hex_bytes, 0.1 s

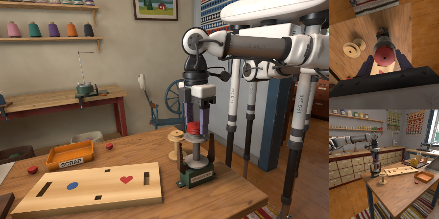R 80 200 470, 1 100 0, 41 0 -91, 62. Base. Camera 385, -2 30 95, 100 5 0

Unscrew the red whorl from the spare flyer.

8008008007FD7FE8389AE800800800
